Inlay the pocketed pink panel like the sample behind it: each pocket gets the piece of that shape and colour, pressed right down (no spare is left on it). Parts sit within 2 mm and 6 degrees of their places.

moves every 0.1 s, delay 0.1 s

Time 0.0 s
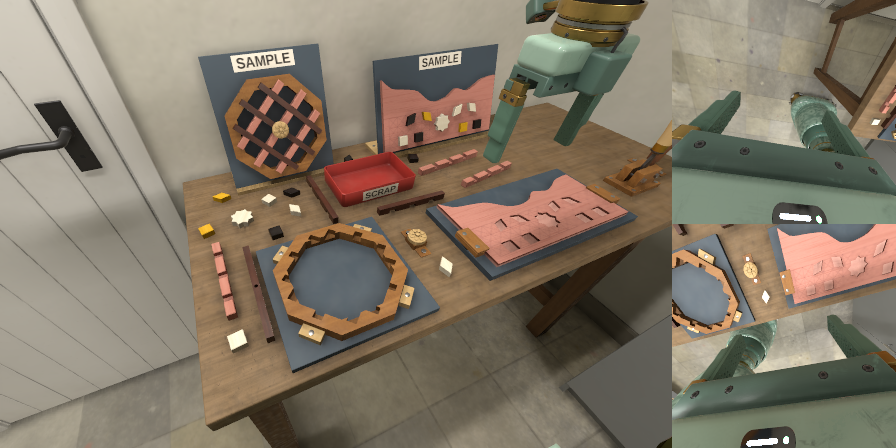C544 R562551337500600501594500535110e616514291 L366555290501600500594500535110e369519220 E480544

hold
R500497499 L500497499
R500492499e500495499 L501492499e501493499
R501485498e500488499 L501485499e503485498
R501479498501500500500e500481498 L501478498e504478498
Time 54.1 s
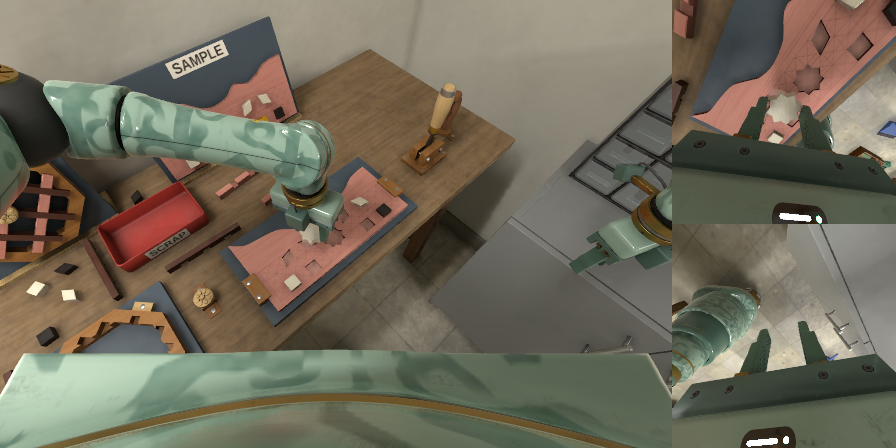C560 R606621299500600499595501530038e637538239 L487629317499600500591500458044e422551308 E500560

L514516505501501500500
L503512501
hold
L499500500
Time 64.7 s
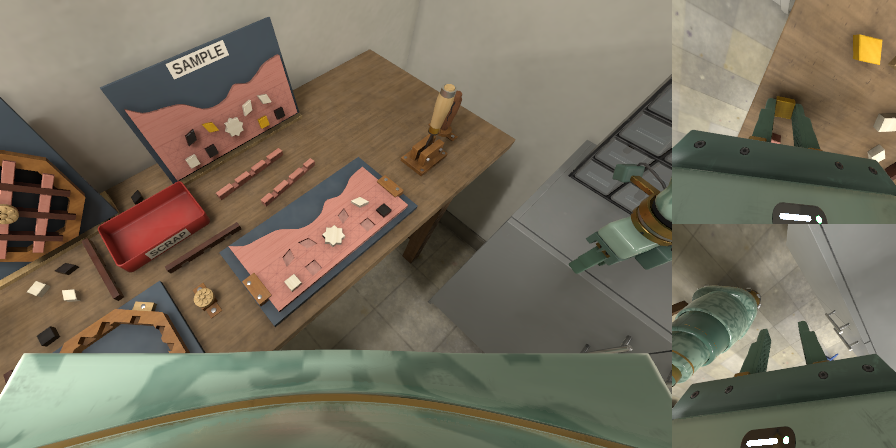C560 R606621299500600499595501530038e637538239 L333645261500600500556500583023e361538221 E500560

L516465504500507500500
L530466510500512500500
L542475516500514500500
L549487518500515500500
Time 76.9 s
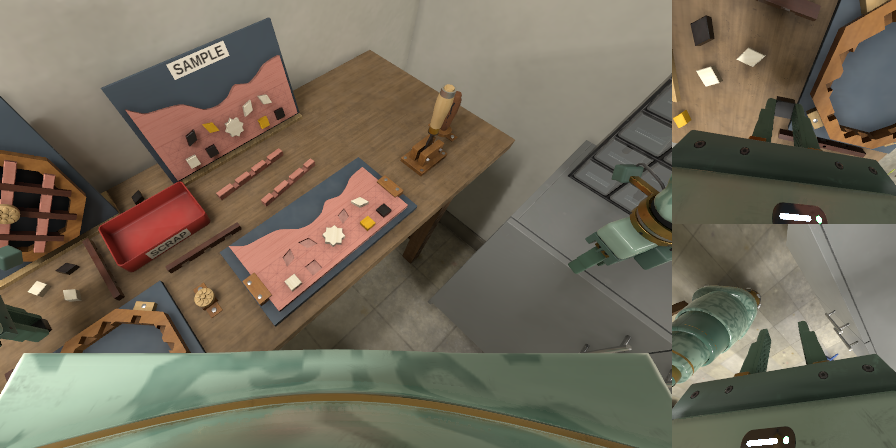C560 R606621299500600499595501530038e637538240 L374632273500600500571500430023e362533218 E500560

L555496515
L555499514500501499500
L554500514
L555500514
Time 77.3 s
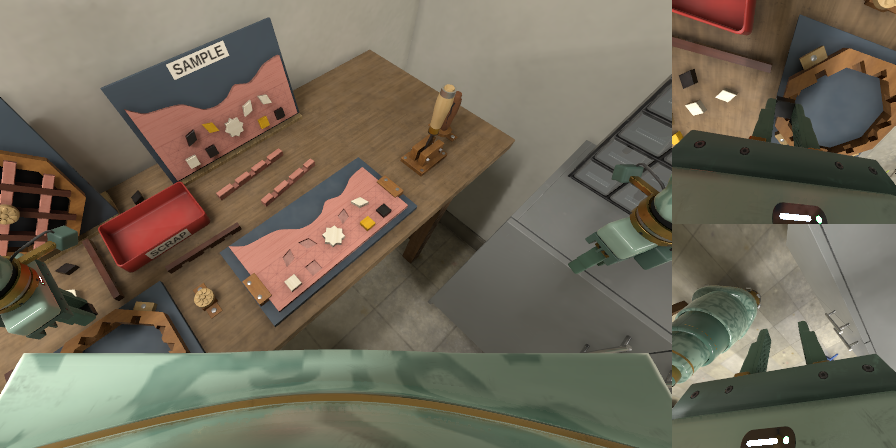C560 R606621299500600499595501530038e637538239 L395629279500600500570500429023e360536229 E500560

L555499515500501500500
L554499515
L554499514e516519557
L554499514e522517559
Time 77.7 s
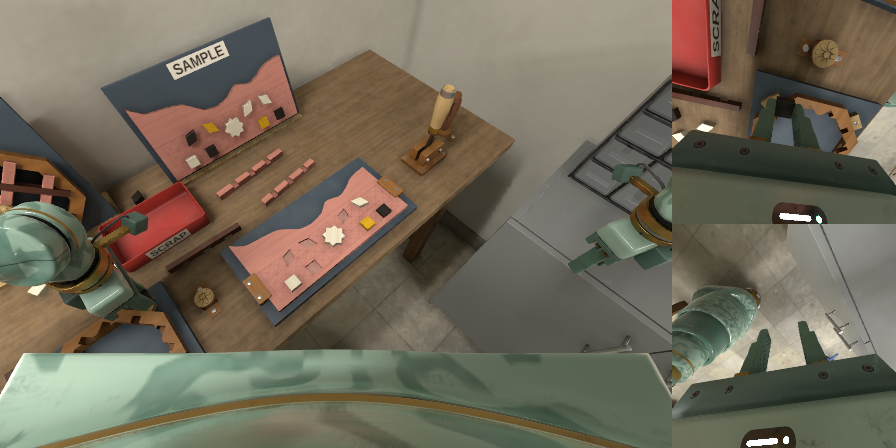C560 R606621299500600499595501530038e637538239 L418629285499600500569500428023e363544251 E500560

L554499514500501499500e528515558
L554500514
L554500514
L554499514501501500500
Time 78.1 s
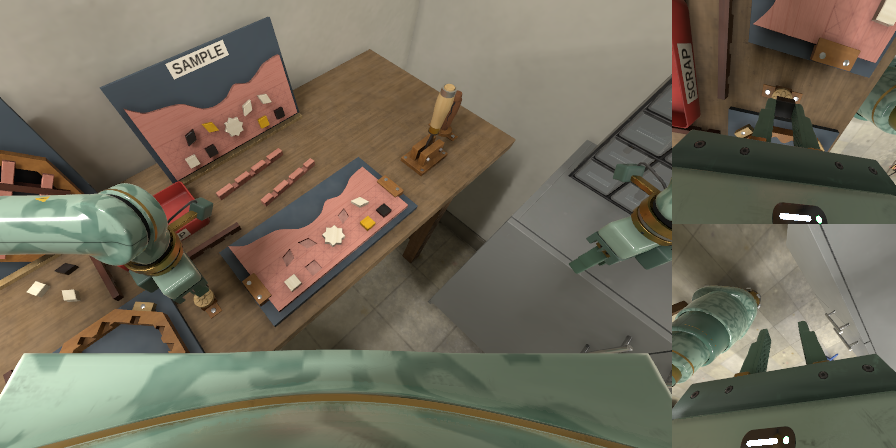C560 R606621299500600499595501530038e637538239 L440629291500600500568500427023e374551275 E500560

L554499515
L554499514
L554500514500501499500
L553501514
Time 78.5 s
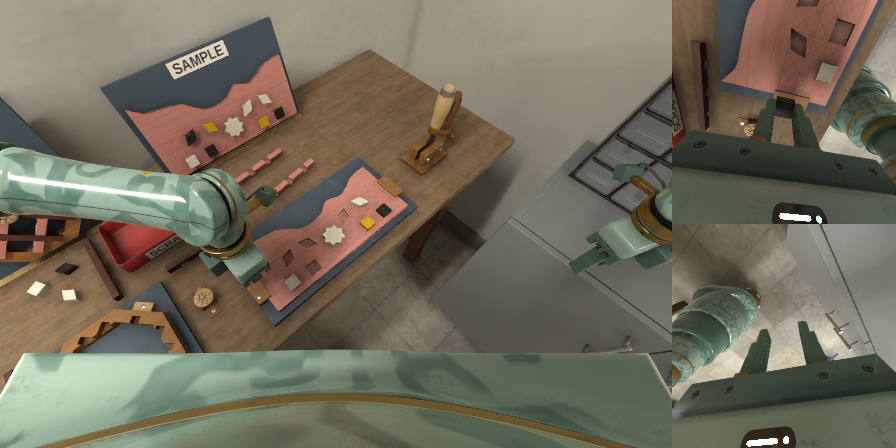C560 R606621299500600499595501530038e637538239 L463629298499600501568501427023e394555294 E500560

L550504513500501499500
L544508512
L528514507
L513518504
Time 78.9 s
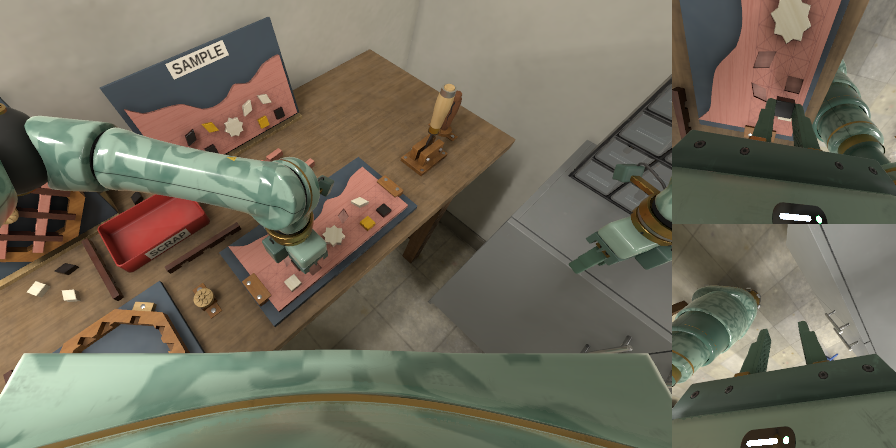C560 R606621299500600499595501530038e637538239 L484631303499600500567500426023e414558304 E500560

L503513501
L499505500
L499501499500501500500
hold
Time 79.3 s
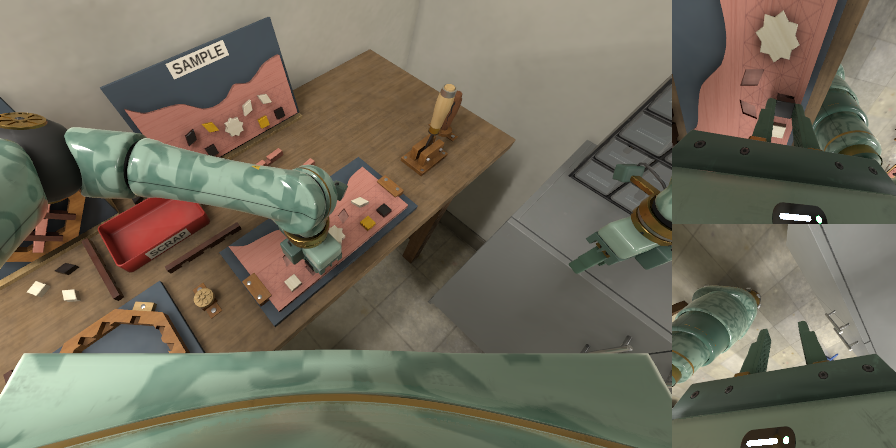C560 R606621299500600499595501530038e637538239 L487636304500600500567500426023e418562304 E500560

hold
hold
hold
L499499500
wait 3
L500502499
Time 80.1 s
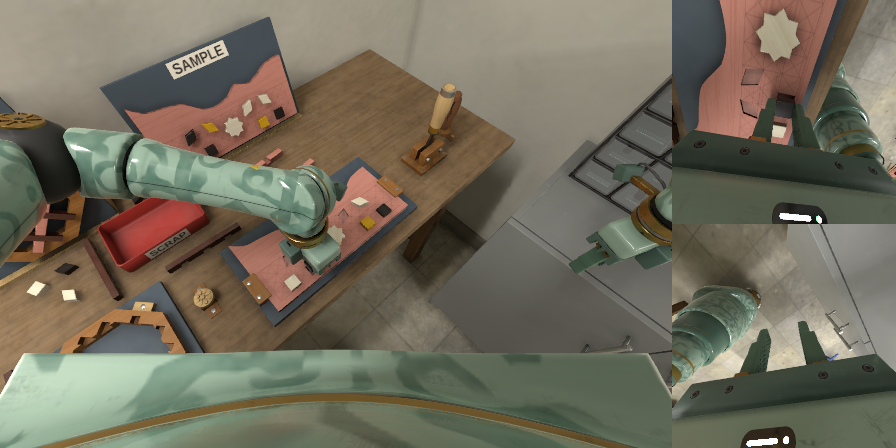C560 R606621299500600499595501530038e637538239 L487636304500600500566500425023e418562303 E500560

L501504498
L501505498
L500505499
L500505500
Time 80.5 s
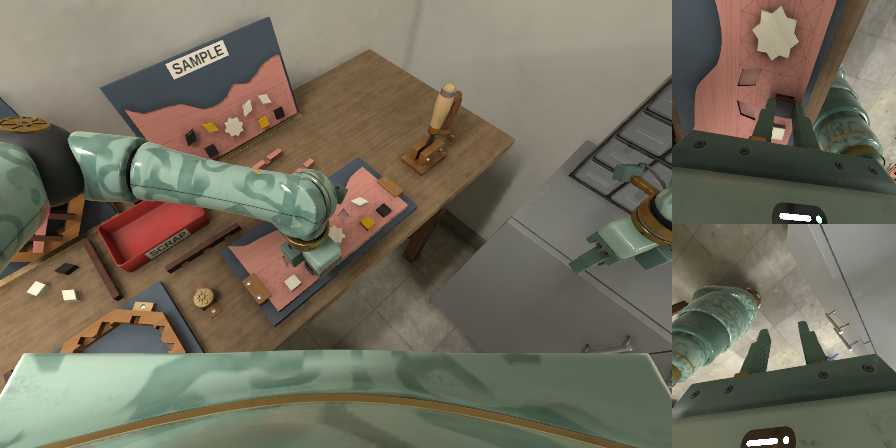C560 R606621299500600499595501530038e637538239 L487638304500600500566500425023e418563303 E500560

L500504500
L500504500
L500504500
hold
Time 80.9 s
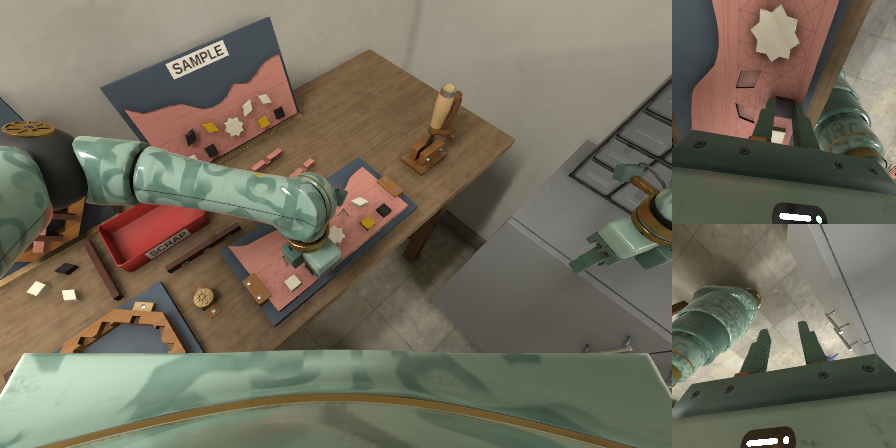C560 R606621299500600499595501530038e637538239 L487639304500600500566500425023e418564303 E500560

hold
hold
L500504499
L500507499
L500508500
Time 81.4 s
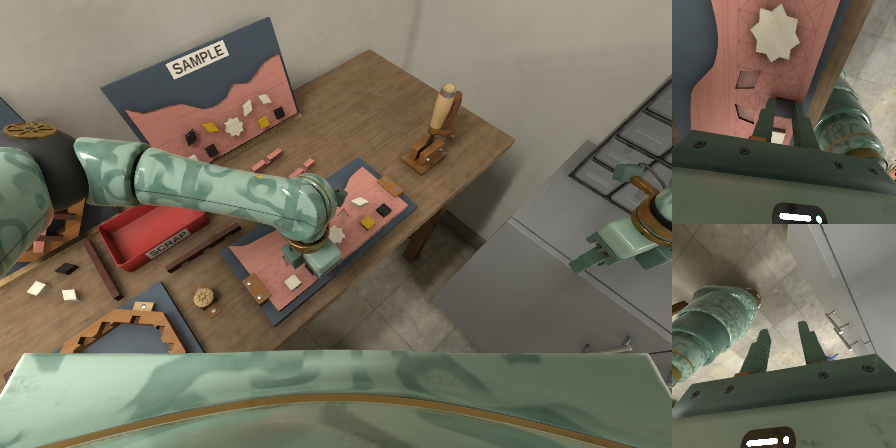C560 R606621299500600499595501530038e637538239 L487640304500600500566500425023e418564303 E500560

L500509500
hold
hold
hold
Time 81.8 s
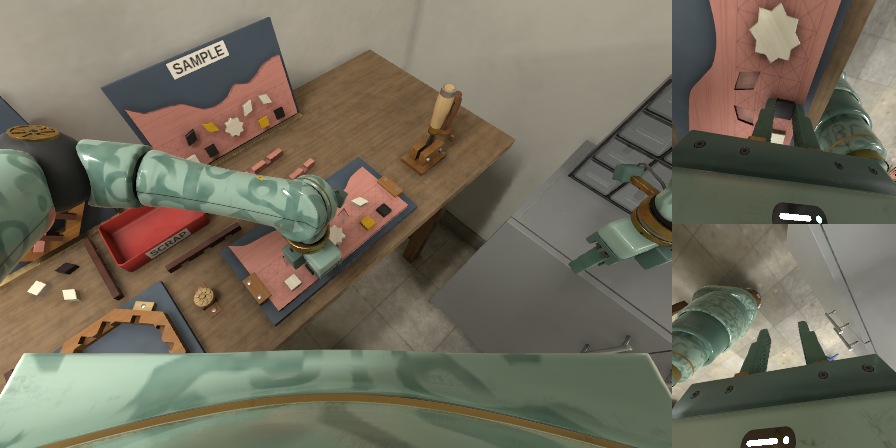C560 R606621299500600499595501530038e637538240 L487641304500600500566500425024e418565303 E500560

L500504499
L500501499500500500510
L500500499500500500507
L500497500
L497486499500498500500
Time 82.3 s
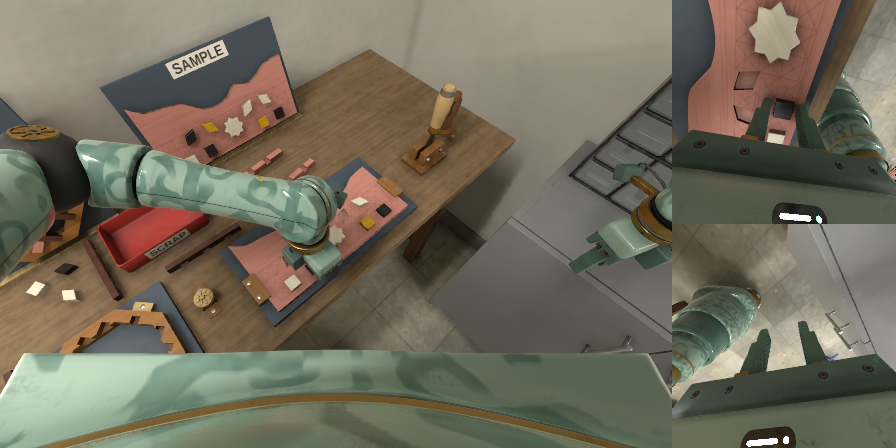C560 R606621299500600499595501530038e637538239 L487641304500600500566500425033e418565302 E500560

L491475499500494500500
L474475497500489500500
L457481495500484500500
L446489493500481500503
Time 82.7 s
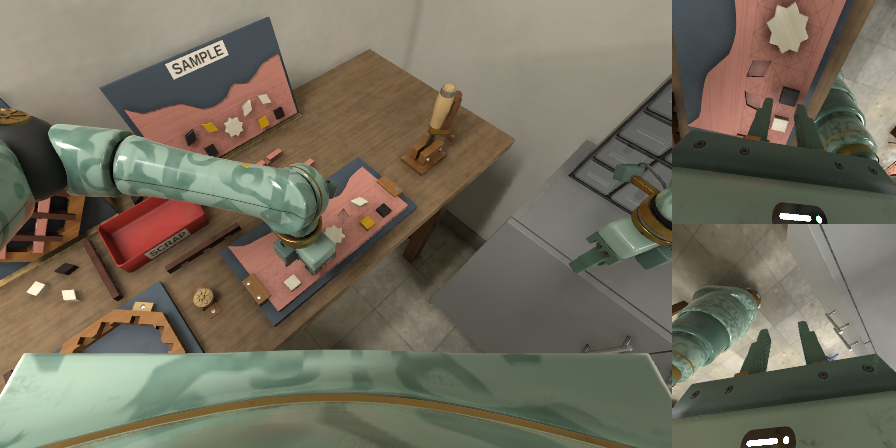C560 R606621299499600499595501530038e637538239 L483633303500600501572500431030e413559303 E500560

L443496493499481500500
L443499493499481500500
L443500493500481500500
L443500493500482501500
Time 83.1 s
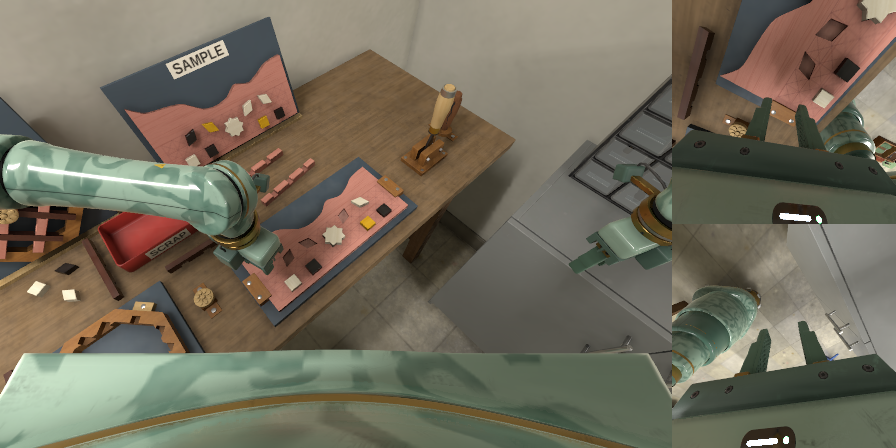C560 R606621299499600499595501530038e637538239 L460630301500600500588500453033e391554292 E500560

L443501493499482501500
L444501494499481500500
L444500494500481500500
L443500493500482501500
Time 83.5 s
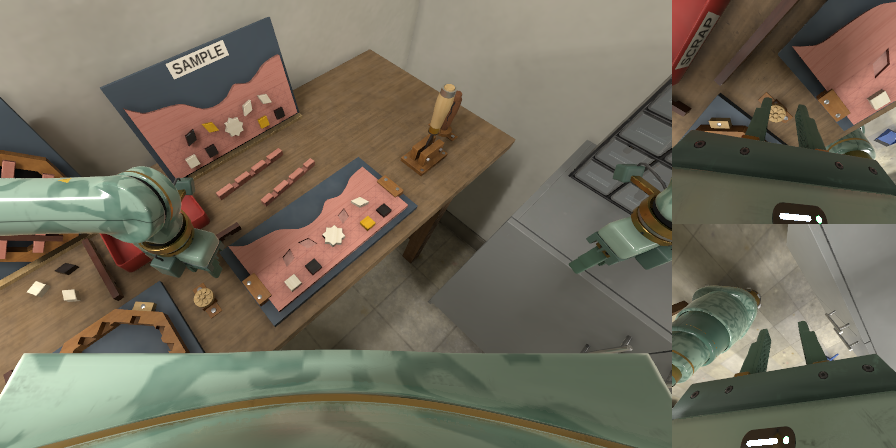C560 R606621299499600499595501530038e637538239 L439630298500600500597500475033e373550274 E500560

L443500493500482501500
L444500494500481500500
L444500494500481500500
L444500494500482500500
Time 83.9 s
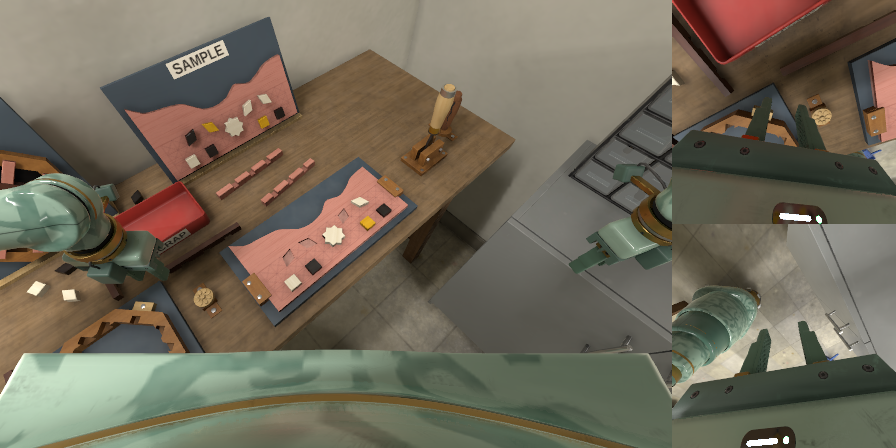C560 R606621299499600499595501530038e637538239 L416630295500600500600500502033e363544253 E500560

L444500494500482501500
L444500494500481501500
L444501494500482500500
L447505494500483500500
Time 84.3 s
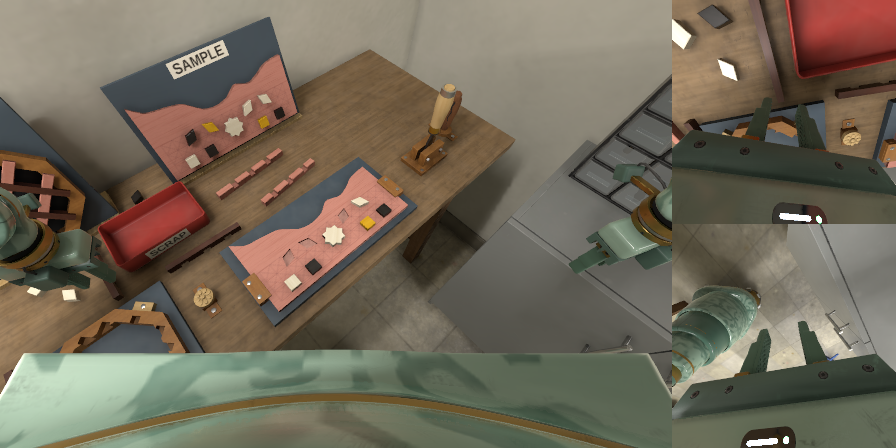C560 R606621299499600499595501530038e637538239 L392630293500600500596500528033e360538238 E500560

L454509494500484500500
L469515496500488500500
L484518498500493501500
L495512500500497501500
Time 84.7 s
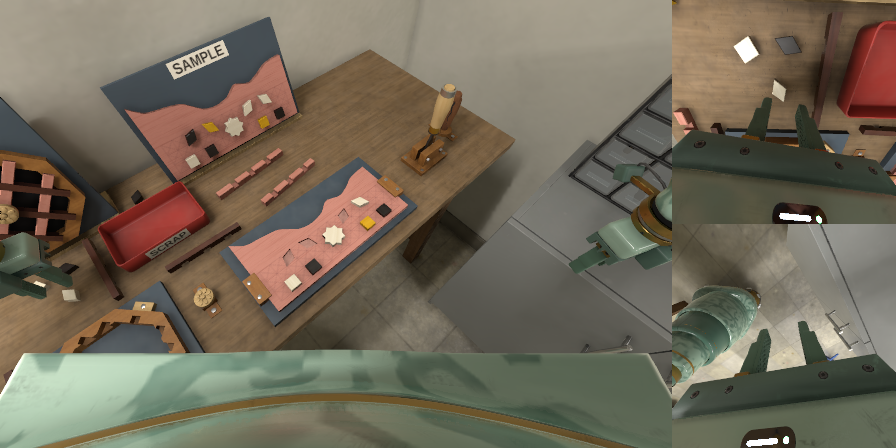C560 R606621299500600499595501530038e637538239 L371634290501600500585499552033e360537233 E500560

L499504500
hold
hold
hold
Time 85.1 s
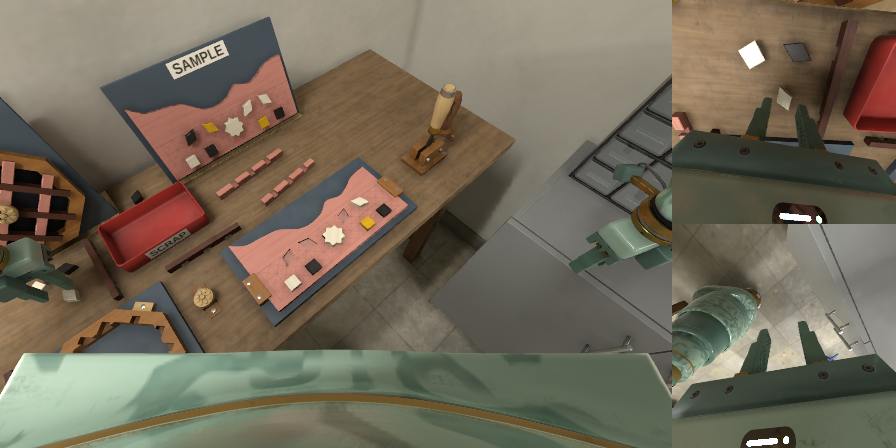C560 R606621299500600499595501530038e637538239 L369637290500600500584500554033e360537234 E500560

hold
L501500500
hold
L501500500
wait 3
L499505500
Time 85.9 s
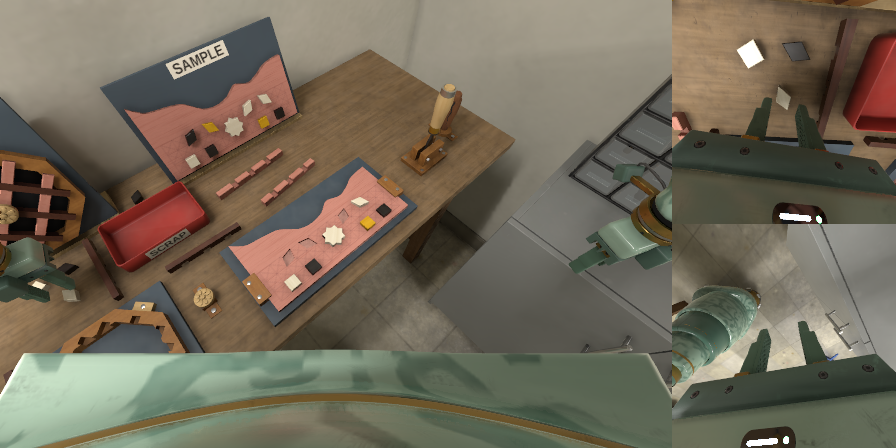C560 R606621299500600499595501530038e637538239 L369637290500600500584500554033e360538235 E500560

L499511500500499500500
L499514500
L499513500
L500510499
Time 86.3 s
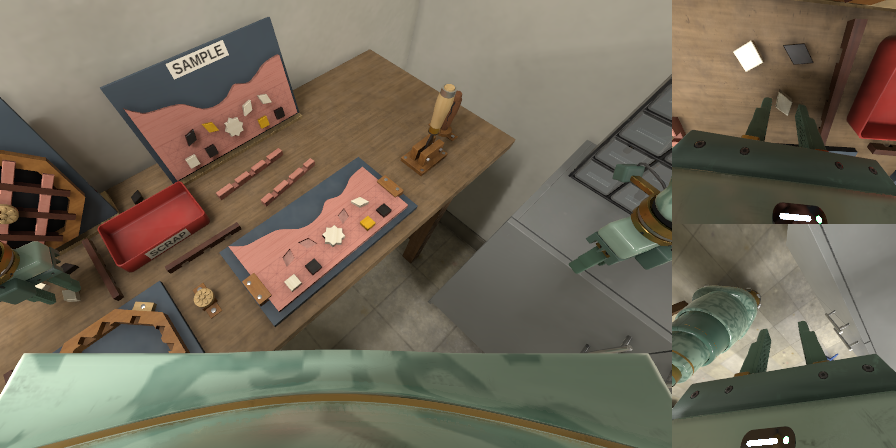C560 R606621299500600499595501530038e637538239 L369642290500600500584500555033e360539237 E500560

L500507499
hold
L500501500500500499500
hold
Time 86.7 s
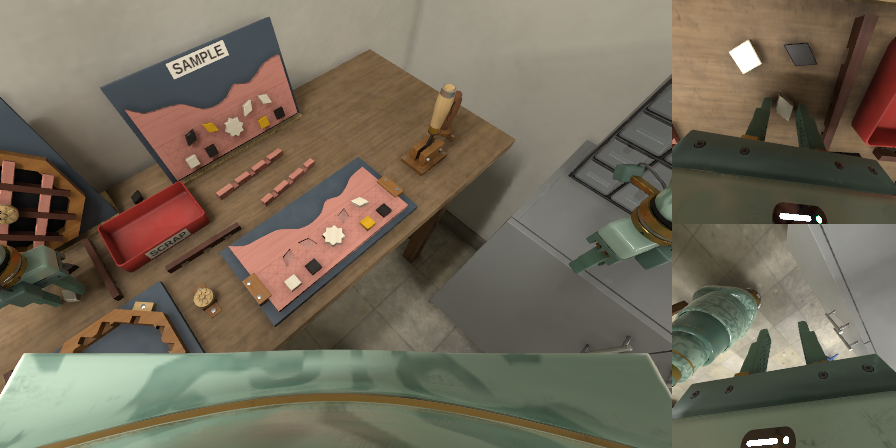C560 R606621299500600499595501530038e637538239 L369644290500600500584500555033e360540238 E500560

hold
L500500500500500500467
hold
hold
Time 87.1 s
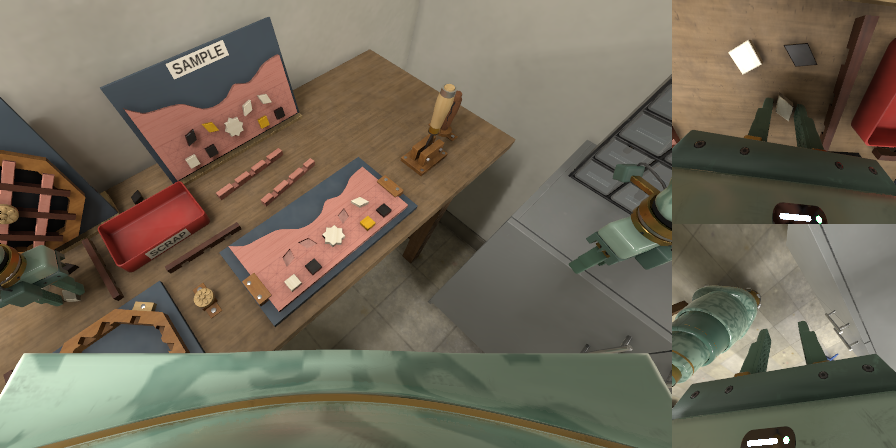C560 R606621299500600499595501530038e637538239 L369645290501600500584499555020e360540239 E500560

hold
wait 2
L501485500500501500500
L504471501500503500500
L517464505500507500500
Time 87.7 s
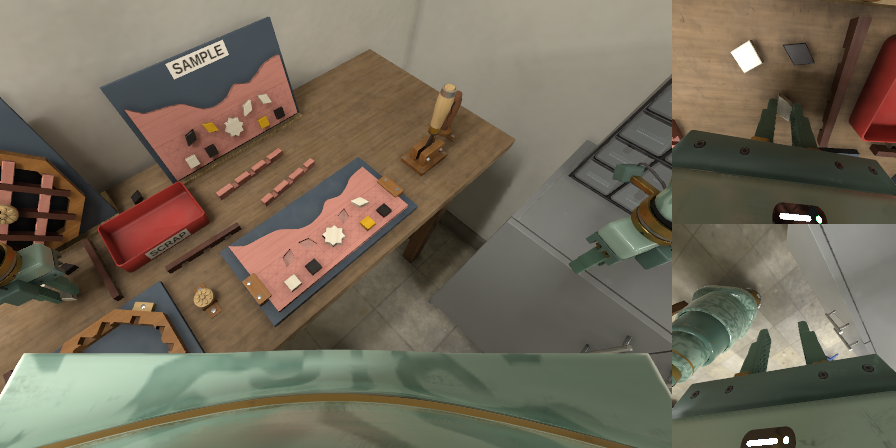C560 R606621299500600499595501530038e637538239 L369641290500600500584499554020e360539237 E500560

L532467510500511500500
L544477515499513500500
L552489517499513500500
L555497518500513500500
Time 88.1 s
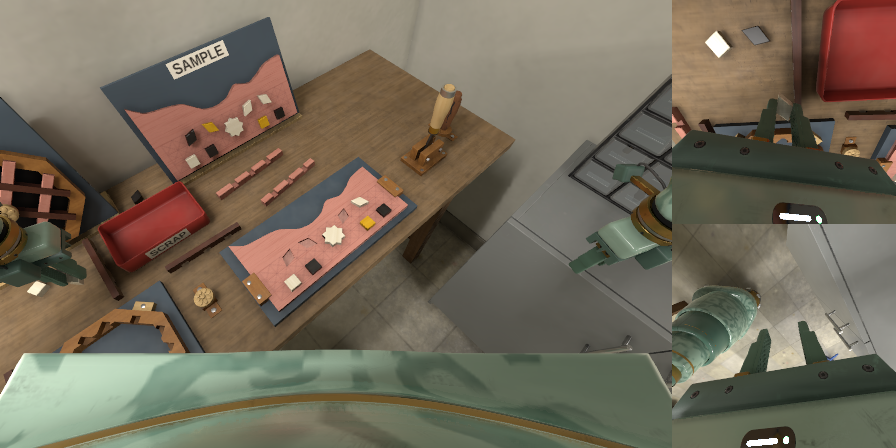C560 R606621299500600499595501530038e637538239 L383629295500600500591500541020e360537236 E500560

L555499517500513500500e506511539
L555500517500513500500
L554499518500514500500
L555500517500514500500
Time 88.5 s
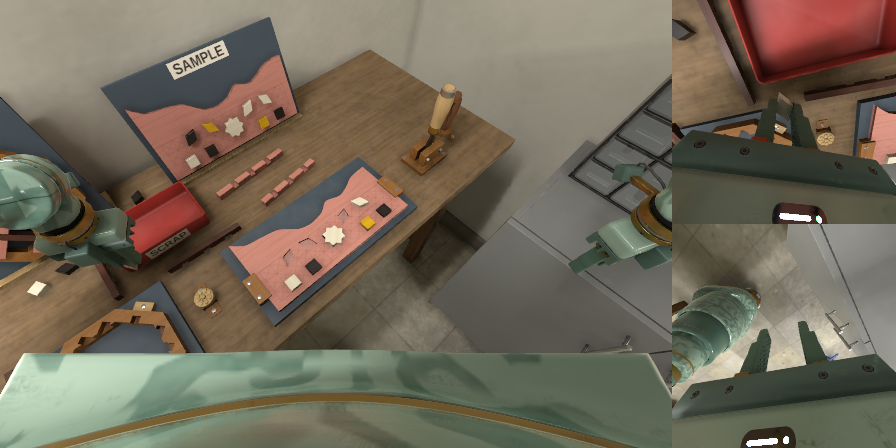C560 R606621299500600499595501530038e637538239 L406629303500600499597501523020e363542252 E500560

L555500518500513499500
L555500518500513499500
L554499517500513500500e529508547
L554499517501513500500e533506546
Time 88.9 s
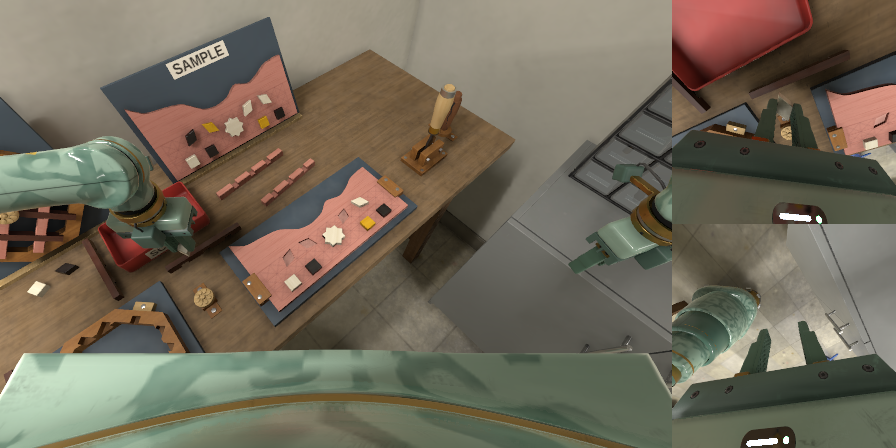C560 R606621299500600499595501530038e637538239 L429629310500600499600500503020e371548271 E500560

L554500517501513500500
L555500518500513500500
L555499518500513499500
L555499517500513499500
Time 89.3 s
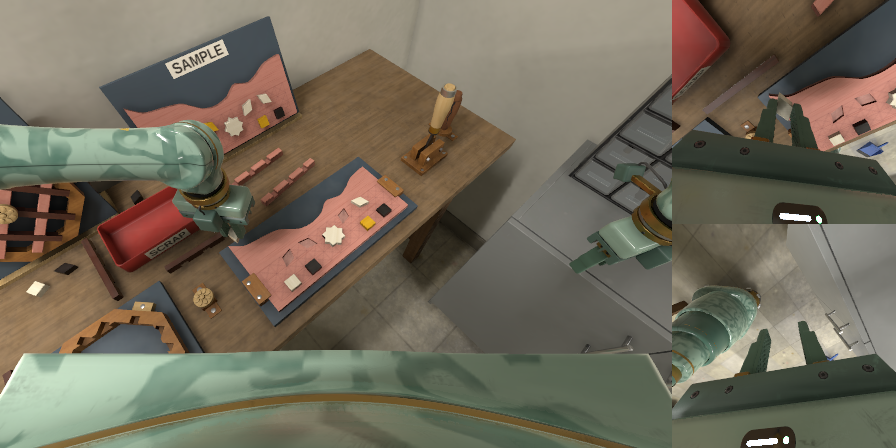C560 R606621299500600499595501530038e637538239 L452629318499600499599501484020e387550290 E500560

L554499517501513499500
L554500517501513500500
L554500518501513500500
L554500518500513500500
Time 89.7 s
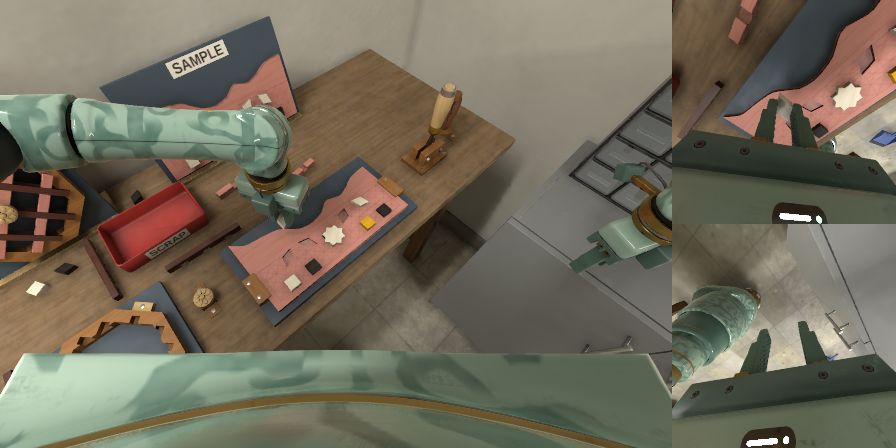C560 R606621299500600499595501530038e637538239 L475629325499600499594501466020e407553302 E500560

L554500517500513499500
L550504516501513499500
L543509514501511500500
L528515510501508500500
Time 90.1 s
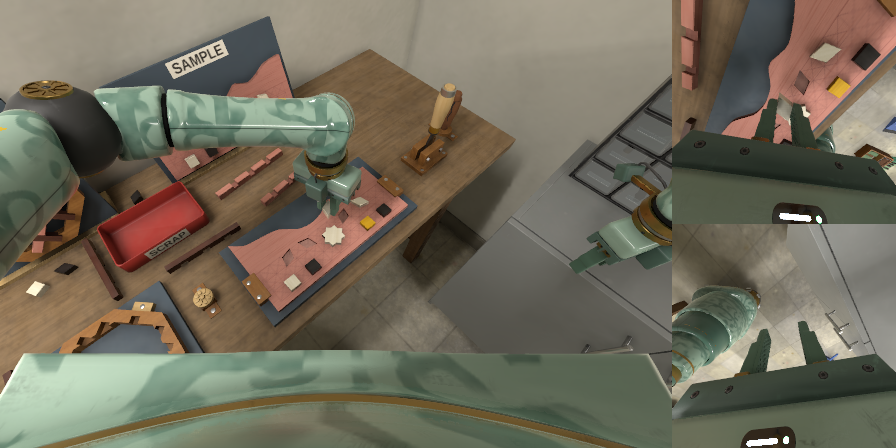C560 R606621299500600499595501530038e637538239 L497631332499600499586500449020e429556308 E500560

L513518505501505499500
L502514502
hold
hold
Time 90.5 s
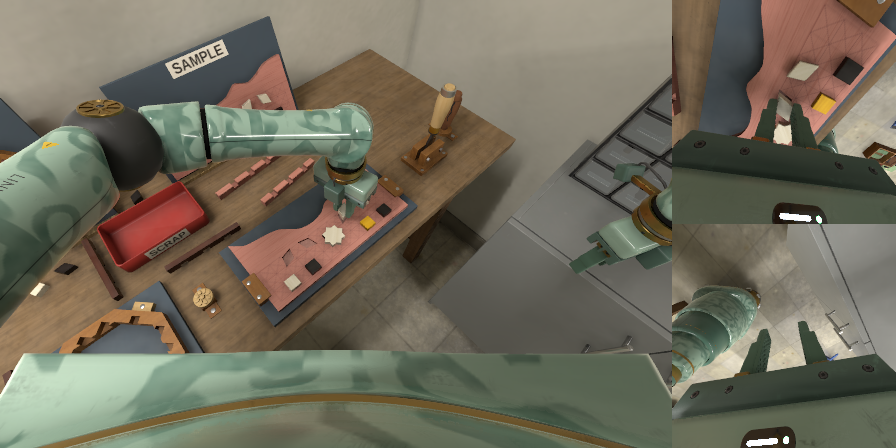C560 R606621299500600499595501530038e637538239 L502636334500600500583500444020e439560307 E500560

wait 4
L499499500
hold
hold
hold
L500502499
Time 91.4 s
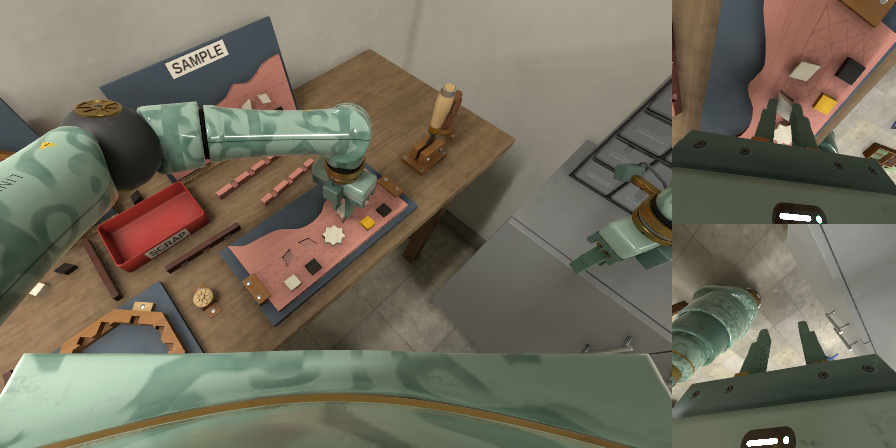C560 R606621299500600499595501530038e637538239 L502636334500600500583500444020e438561307 E500560

L501504498
L501505498
L500504499
L500504499
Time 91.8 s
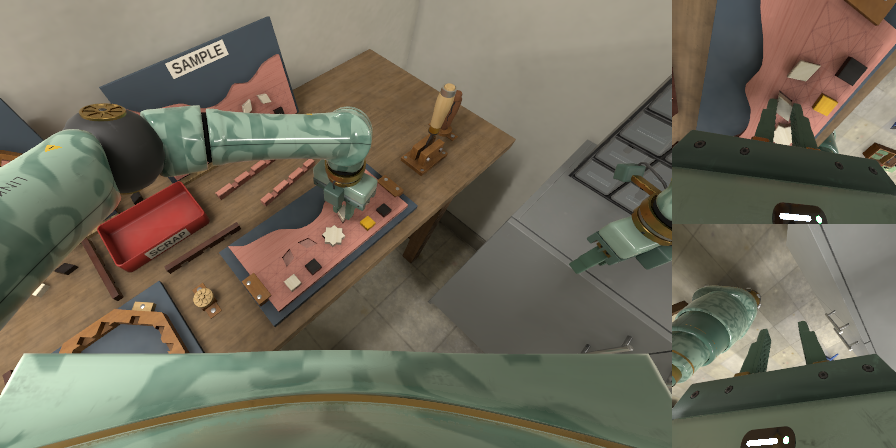C560 R606621299500600499595501530038e637538239 L502638334500600500583500444020e439561307 E500560

L500504500
L500504500
L499504500
hold
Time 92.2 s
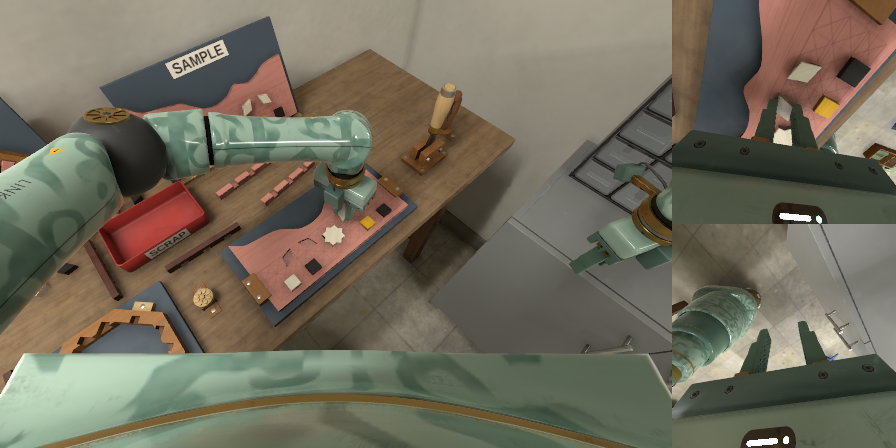C560 R606621299500600499595501530038e637538239 L502639334500600500583500444020e439562306 E500560

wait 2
L499505499
L499507499
L499509499
L499509500
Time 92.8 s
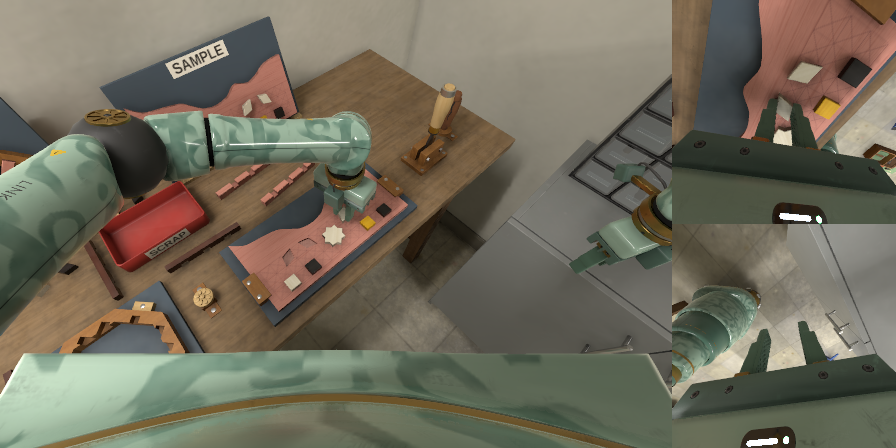C560 R606621299500600499595501530038e637538239 L502640334500600500583500444020e439563306 E500560

hold
hold
L499508499
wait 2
L499504499
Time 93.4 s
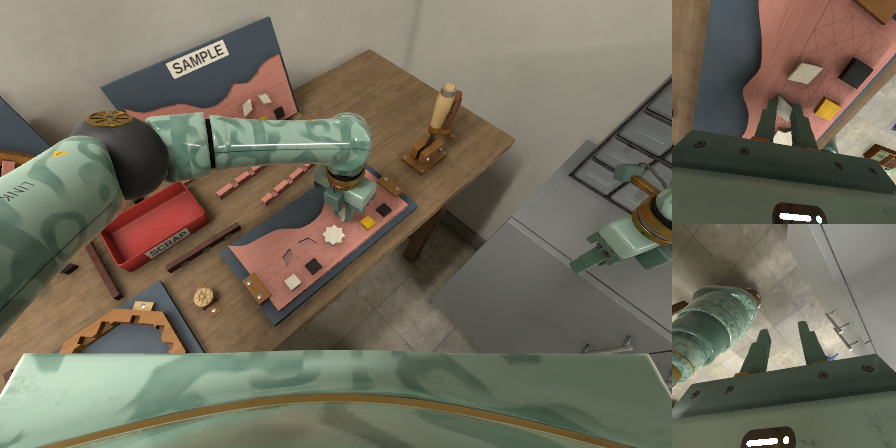C560 R606621299500600499595501530038e637538239 L502640334500600500583500444020e440563306 E500560

L499501499500500500510
L499500499500500500507
hold
L500499500
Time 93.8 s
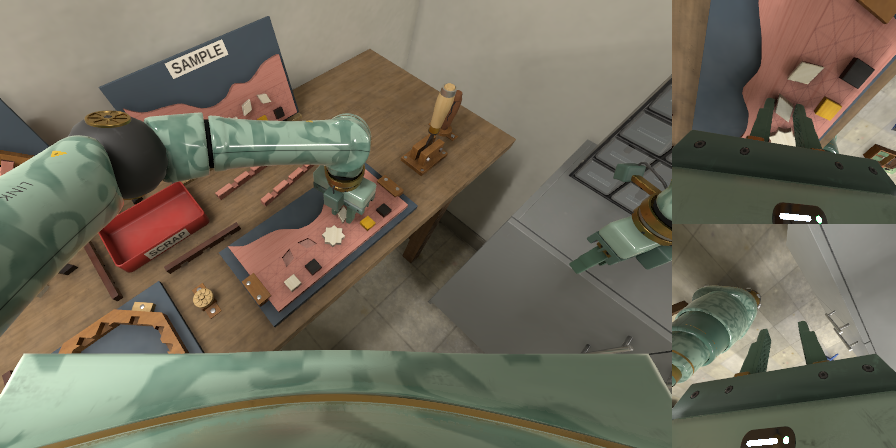C560 R606621299500600499595501530038e637538239 L502640333500600500583500444027e439563306 E500560

L500497500
L500486500
L500472500
L499458499
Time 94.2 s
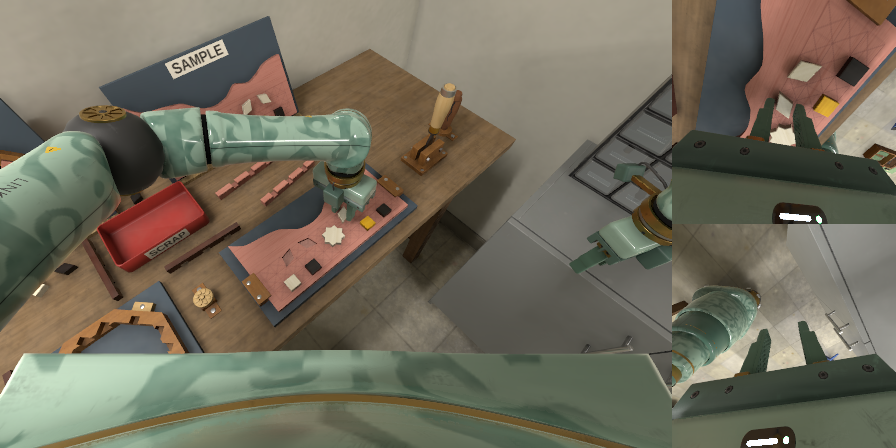C560 R606621299500600499595501530038e637538239 L502637334500600500583500444027e439562306 E500560

L498449499501500500500
L496444499501500499500
L495444498501500499500
L491444497
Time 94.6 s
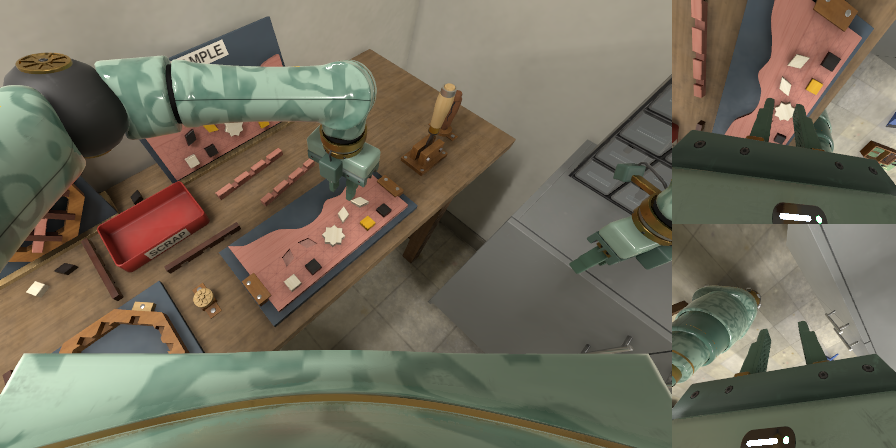C560 R606621299499600499595501530038e637538239 L501616334501600502583500444027e434550310 E500560

L488445496501499500500
L482448494
L474453492501500499500
L463466489
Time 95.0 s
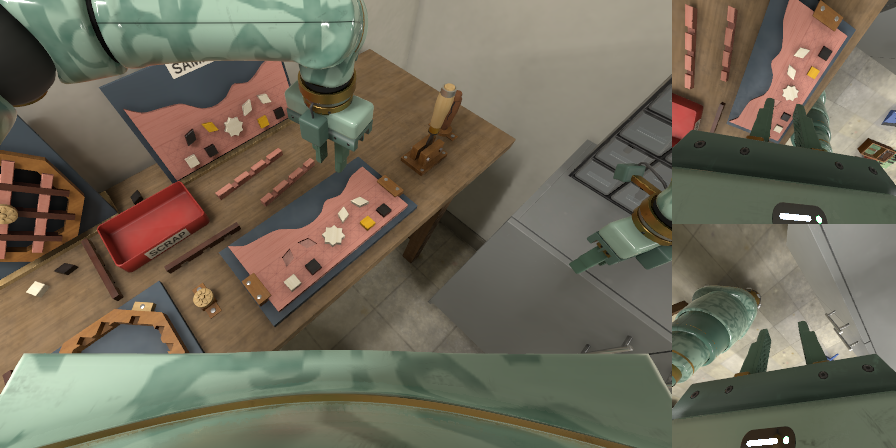C560 R606621299499600499595501530038e637538239 L495594332502600504583501445027e426535310 E500560

L453480487500500499500
L447492485500499499500
L445497485501499500500
L445500484501500500500
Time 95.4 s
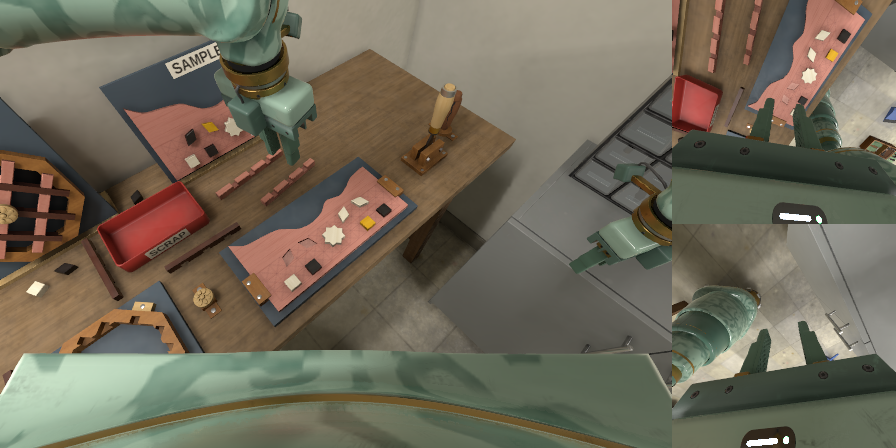C560 R606621299499600499595501530038e637538239 L476586326504600506583500445027e407528304 E500560

L445500484501500500503
L445500484
L445500484500500500500
L445501484501500499500
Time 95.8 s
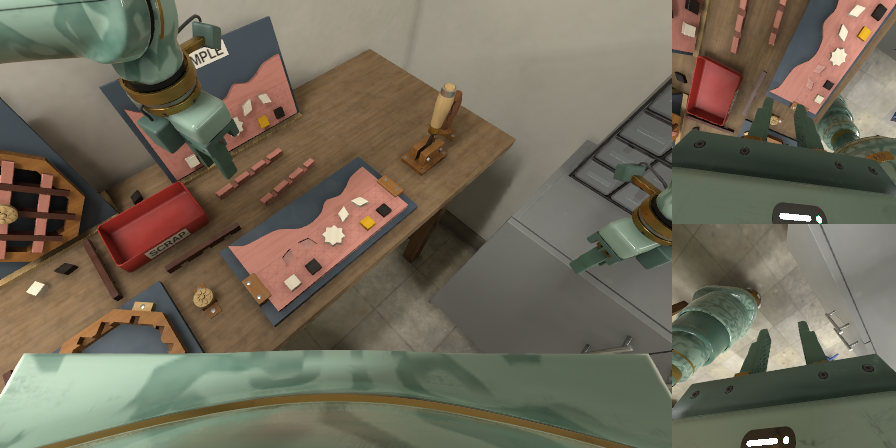C560 R606621299499600499595501530038e637538239 L454586320505600508583500445030e386529291 E500560

L445501484
L445500484501499500500
L445500484501499500500
L445500484
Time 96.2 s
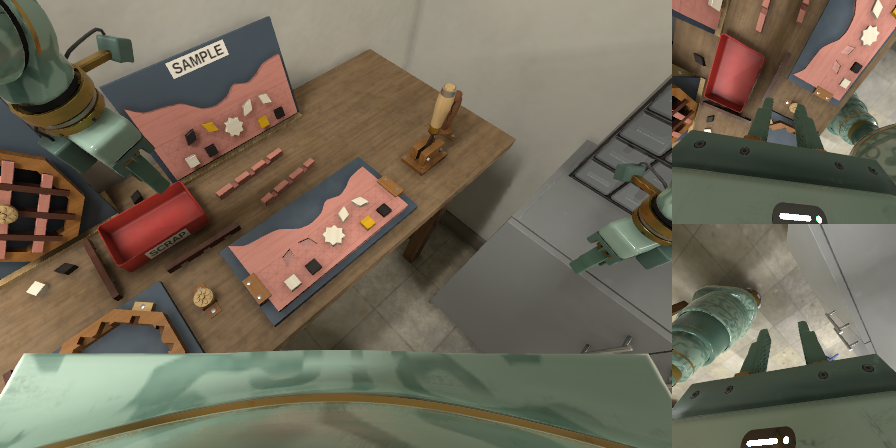C560 R606621299499600499595501530038e637538239 L431586314506599510584500446030e370532270 E500560

L445500484501500500500
L445500485501500499500
L445500485
L446500485501500500500
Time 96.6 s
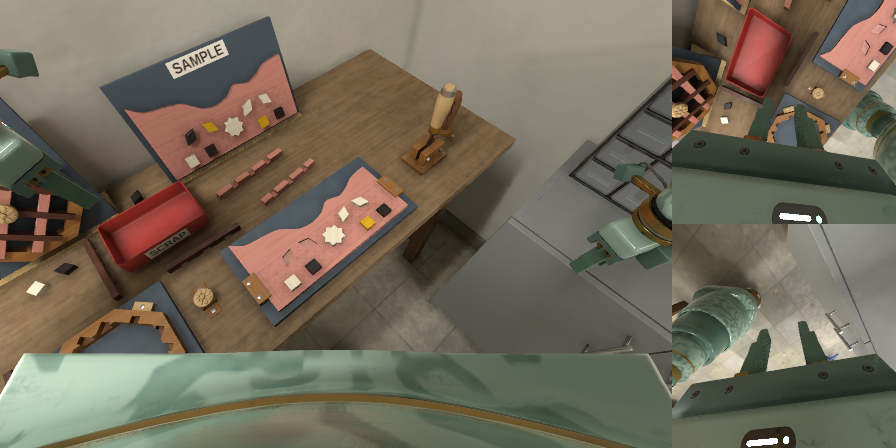C560 R606621299499600499595501530038e637538239 L408585307508599512584500446030e361534246 E500560

L446500484501500500500
L446500484501499500500
L446500484501499500500
L446500485501500500500
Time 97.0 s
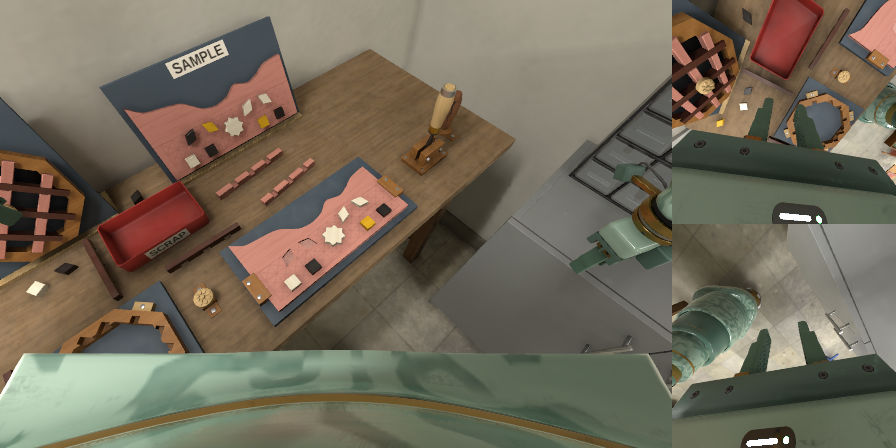C560 R606621299499600499595501530038e637538239 L386585301509599513584500446030e360535226 E500560

L446499485501500500500e504505474
L446499485502499500500e504507480
L446500485e504505485
L446500485501500500500e503502489
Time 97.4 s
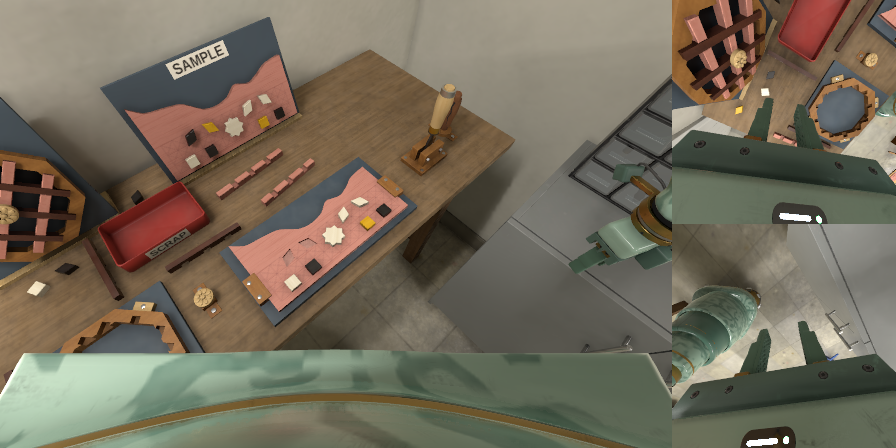C560 R606621299499600499595501530038e637538239 L363586294510598516584500446030e362537215 E500560

L446501485501500500500e501504495
L447503486
L449509486501499500500
L456524488501499500500
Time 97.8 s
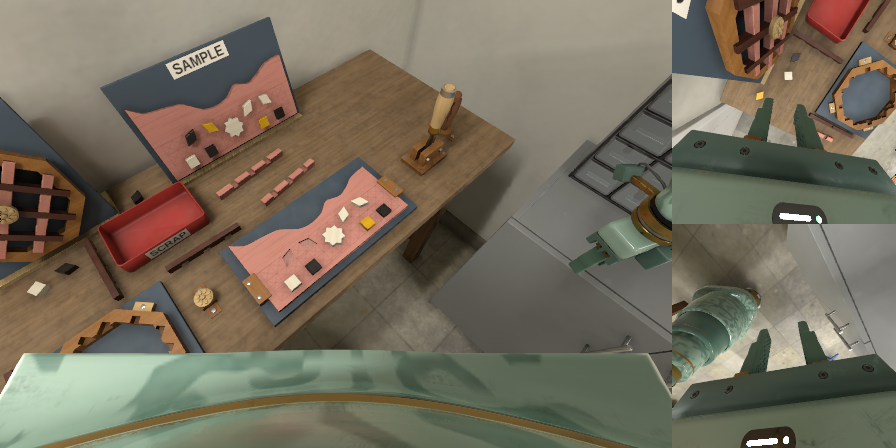C560 R606621299500600499595501530038e637538239 L341587288511598517584500446030e363538212 E500560

L465537491502499500500
Re500500499 L476547495502500500500e499510507
L484552497e498511511
L490555499501500500500e498509513
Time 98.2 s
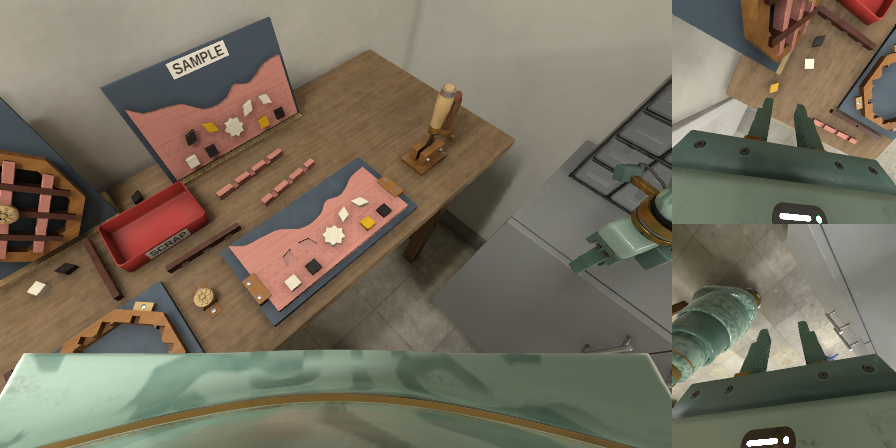C560 R606621299500600499595501530038e637538239 L328603284513597520585500447030e363540214 E500560

L494554499
L497544500502499500500
L499534502
L499532505501500500500
